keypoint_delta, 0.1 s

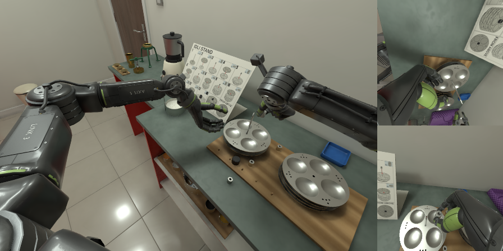R 259 340 424, -13 91 38, 94 -1 33, 5, tips 15 33 124, 16 60 125, 7 45 62, -10 42 56, -22 41 51. L 124 380 451, 98 17 0, 17 -98 0, 36, tips 14 -22 124, 21 -72 125, 4 -72 125, -12 -72 122, -28 -74 110. Base. Camera 544, 0 69 73, 100 0 0

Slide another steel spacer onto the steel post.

R494499505504500503494500499t501510497i502489496m500500500r500500500l500500500 L500499500501495500499504500t500500500i501501500r500500500l500500500 B500500500
